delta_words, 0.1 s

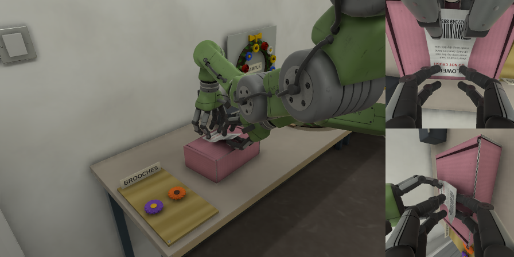R 87 414 758, -55 59 59, 40 81 -43, 14, tips 18 -15 146, 18 15 147, -18 14 146, -18 -14 146. L 23 428 828, -4 100 6, -73 1 -68, 34, tips 18 25 146, 18 -25 146, -18 -25 146, -18 25 147. Base. Camera 516, -4 45 89, 100 8 0

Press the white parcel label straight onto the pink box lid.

R right 1 open 4t500499500i500504500m500501500r500498501 L down 3 tipaway 0t500500501i500499500m500500500r500500500 B500500500
